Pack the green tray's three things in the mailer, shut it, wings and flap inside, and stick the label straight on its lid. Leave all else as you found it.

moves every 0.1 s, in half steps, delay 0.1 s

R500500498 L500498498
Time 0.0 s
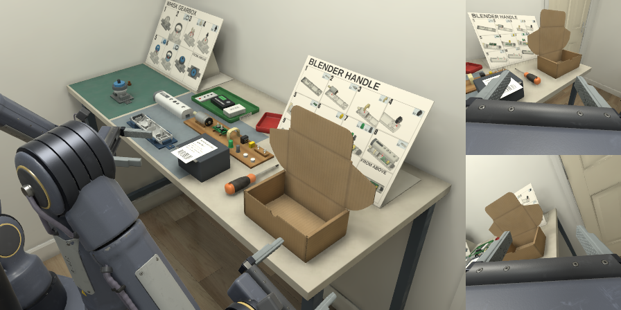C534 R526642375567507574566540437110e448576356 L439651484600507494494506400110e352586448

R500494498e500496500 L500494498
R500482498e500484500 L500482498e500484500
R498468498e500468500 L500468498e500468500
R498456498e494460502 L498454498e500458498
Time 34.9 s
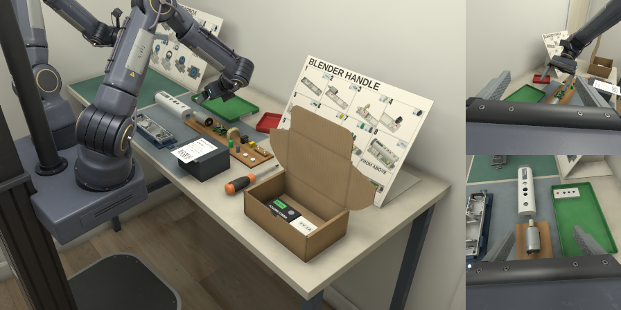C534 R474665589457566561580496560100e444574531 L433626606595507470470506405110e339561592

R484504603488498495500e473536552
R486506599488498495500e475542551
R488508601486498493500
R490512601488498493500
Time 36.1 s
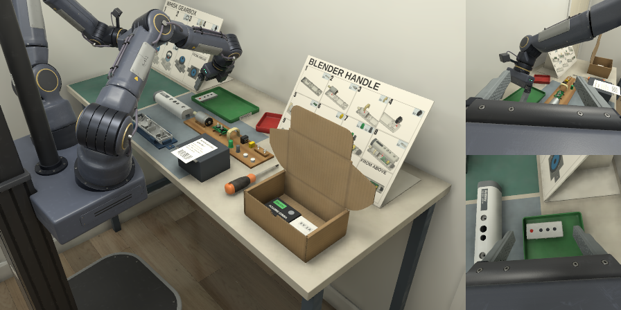C534 R469674629461579548578501562100e439596551 L433626606595507470470505405110e339561592

hold
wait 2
R502498496
R502498494
R502498494
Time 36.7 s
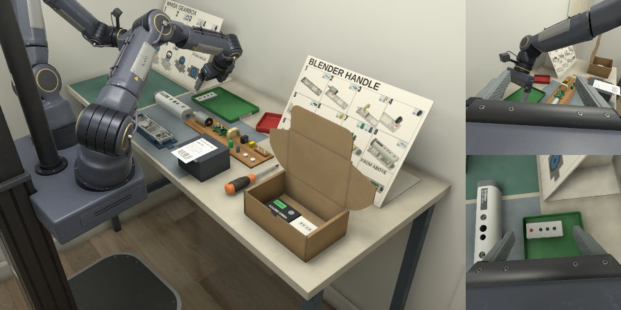C534 R469674628461579548578501562100e439596551 L433626607595507470470505405110e339561592

hold
hold
R487528517500500498460e493526514
R474554532502500498460e489544525
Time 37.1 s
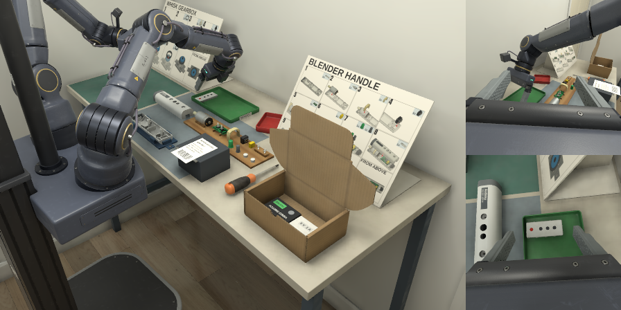C534 R469676629462579548578500562100e439598552 L433626606595507470470506405110e339561592

R477562525502500500460e495546522
R492546508
R498528498500500500500
hold
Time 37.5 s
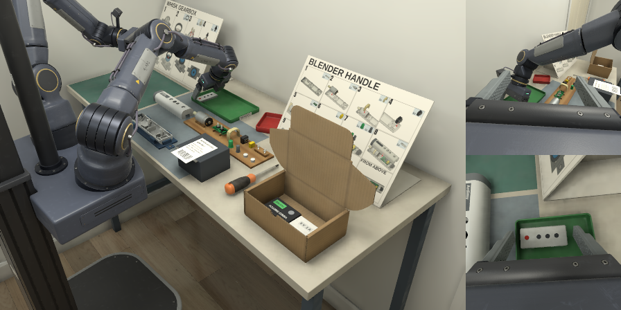C534 R466685633461578548578501562100e438604555 L433626606595507470470506405110e339561592

hold
R502508498500500496460
R502508498500500496472
hold
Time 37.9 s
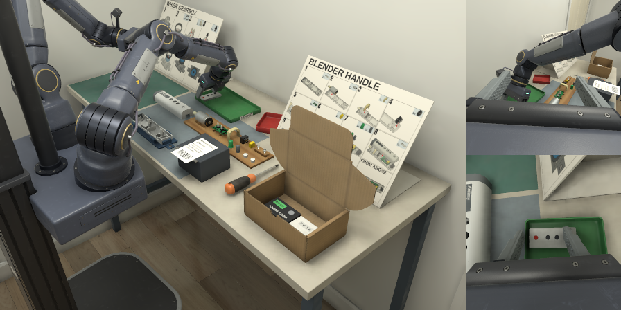C534 R465685633461579548578501562059e438605556 L433626606595507470470506405110e339561593

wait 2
R502506498
R502504498
R502502498
R502500498
R504500500
R512500505
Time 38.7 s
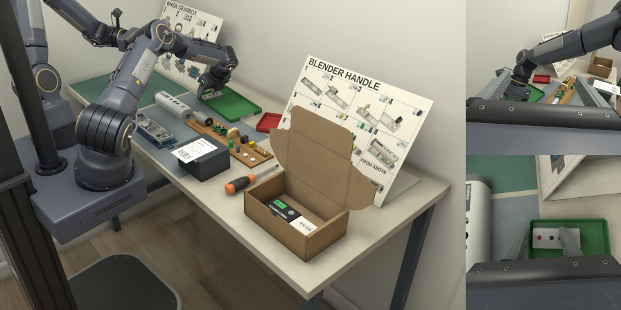C534 R466685633461579548578500562053e438605556 L433626607595507470470505405110e339561592

R517500511
R519500513
R517500509
hold
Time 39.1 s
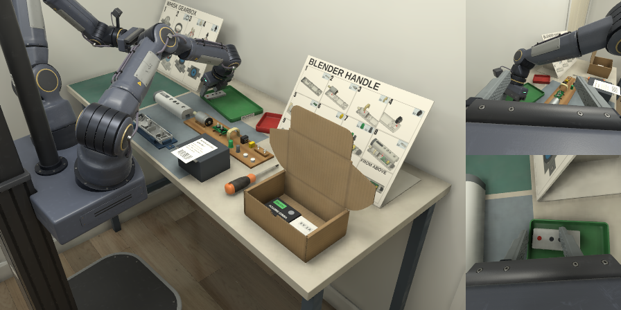C534 R469685636462579548578500562053e442609556 L433626607595507470470505405110e339561592

hold
hold
R507486488502500500500
R515476479502500500540
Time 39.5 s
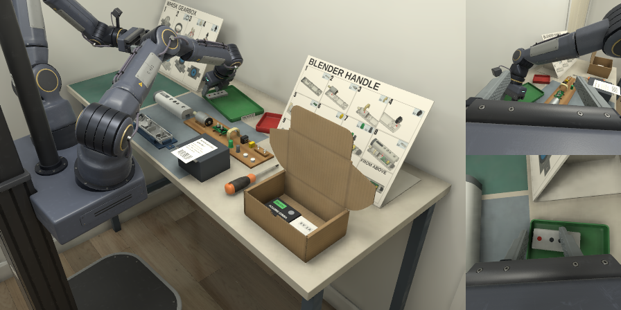C534 R470685636462579548578500562052e442608555 L433626607595507470470505405110e339561592

R511478481502500500540
R504490492500500500540
R500496498500500500540
R500498498500500500540
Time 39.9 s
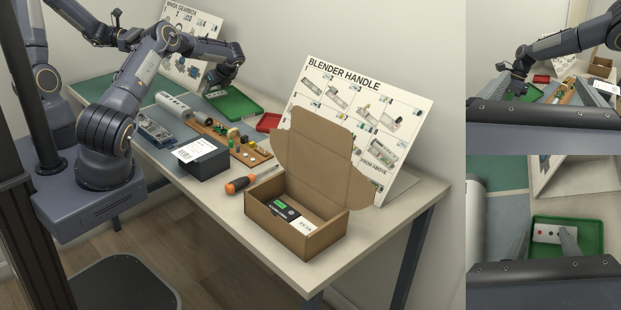C534 R472682634462579549578500562057e443605554 L433626607595507470470505405110e339561592

R500498498500500500535
hold
hold
hold
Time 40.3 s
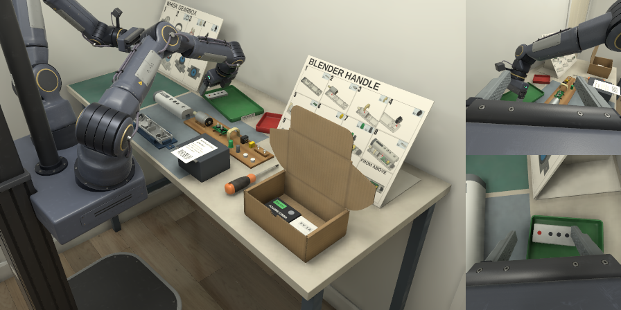C534 R472682634462579548578500562100e443605554 L433626607595507470470505405110e339561592

hold
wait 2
R512496505500508500497
R525496517500516500500
R531498520500522500500
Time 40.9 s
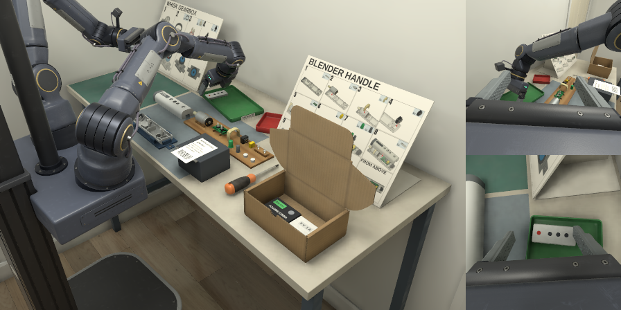C534 R473682635464579550581500559100e443607555 L433626607595507470470505405110e339561592

R529504520502524500500
R521516513502518500500
R512528505500508500500
R506528500
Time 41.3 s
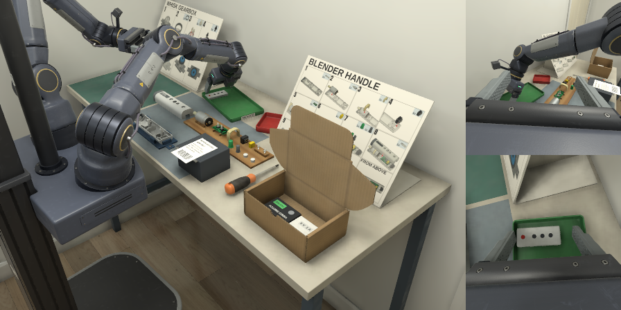C534 R479684639471579555588500547097e445610555 L433626607595507470470505405110e339561592

R500522498
R500514496500500500481
hold
R500514496
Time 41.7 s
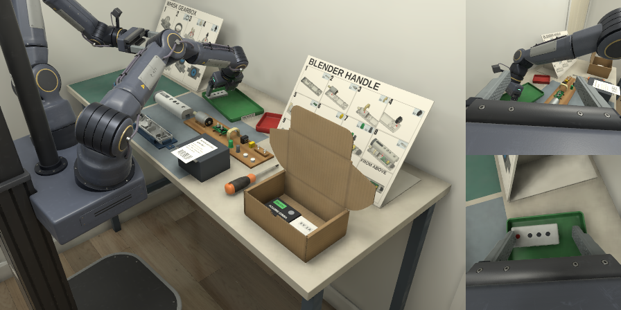C534 R479687639470578555588501547097e446612555 L433626606595507470470506405110e339561593

hold
hold
hold
hold
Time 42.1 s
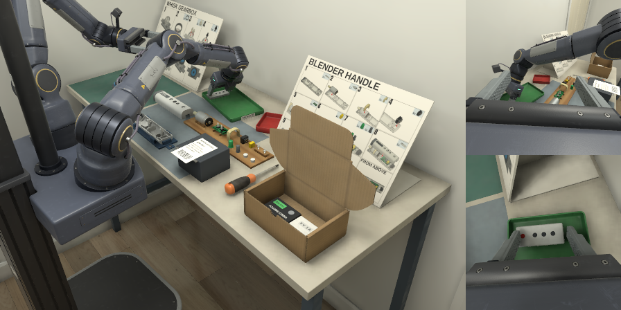C534 R479687639469578554588502547079e446612555 L433626606595507470470505405110e339561593

hold
R502510498
R502506498
R502504498
R502502498
R506502500
R510500501
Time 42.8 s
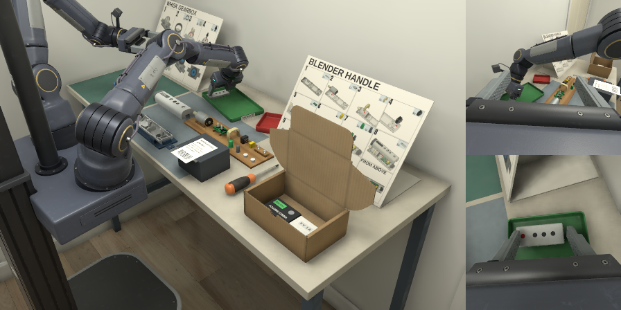C534 R479686640470578554588501547078e446612555 L433626607595507470470505405110e339561592

R514502503
R514500505
R512500503
hold
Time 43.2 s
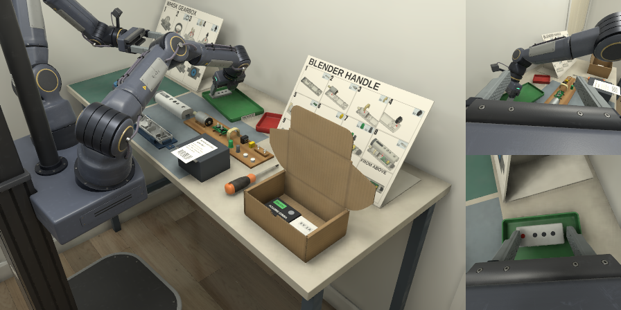C534 R482686641470579554588501547078e449615555 L433626607595507470470505405110e339561592

hold
hold
R495484490
R493472482502498496518
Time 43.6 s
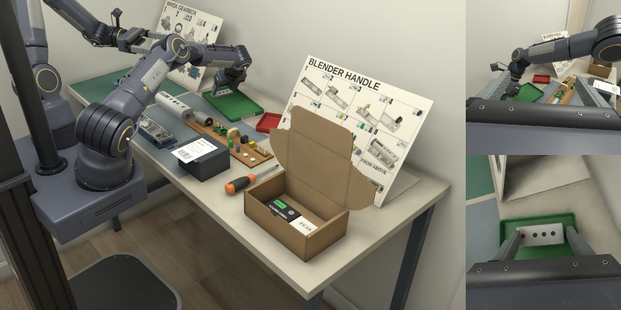C534 R482686641471579554588501547078e448613555 L433626607595507470470505405110e339561592

R493476486
hold
hold
hold
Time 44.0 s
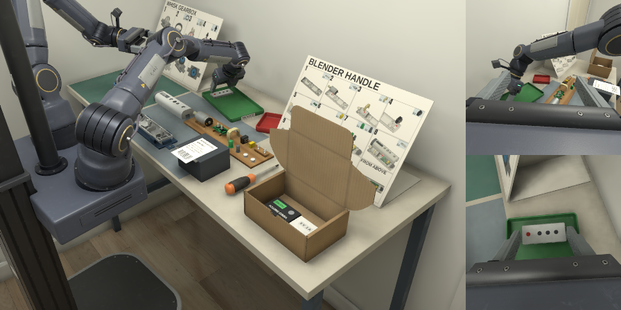C534 R481683639471579555588499548081e446609554 L433626607595507470470505405110e339561592

hold
hold
hold
R498504502498500502500
R496512506
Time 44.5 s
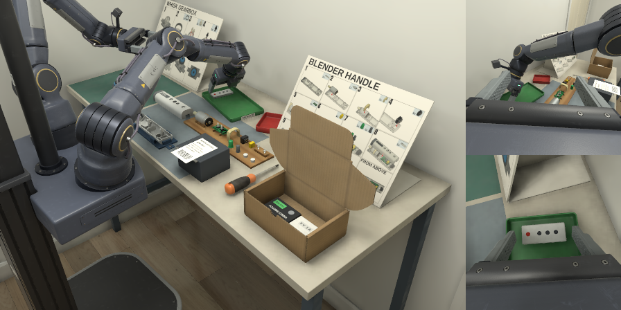C534 R481683639471579555588499548096e447610555 L433626607595507470470505405110e339561592

R498524504
R498526500
R498516498
R500504496
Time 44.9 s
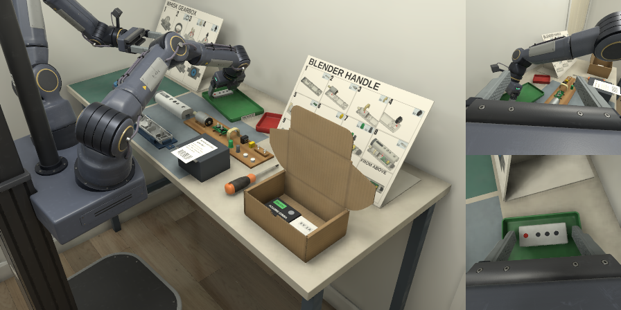C534 R481688640471579554588500548096e448614555 L433626607595507470470505405110e339561592

hold
R500498498500500500481
hold
hold
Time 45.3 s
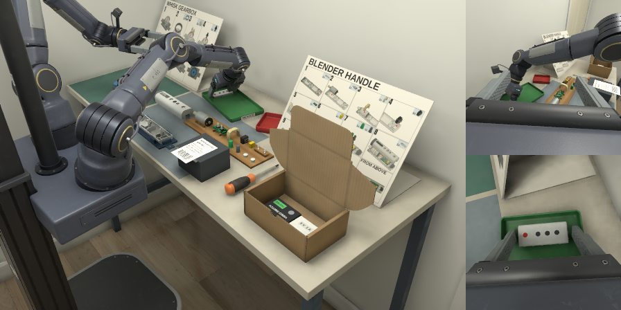C534 R481688640471579554588500548096e448614555 L433626607595507470470505405110e339561592

R500498496
hold
hold
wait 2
R500472496502498500500
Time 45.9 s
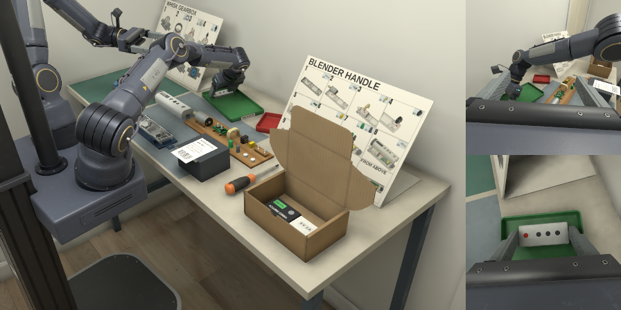C534 R481688640471579554588500548085e448614555 L433626607595507470470505405110e339561592

R499446488502498502500
R500438456506498506500
R501448420508498508500e494418470
R500460398511498509500e500418462
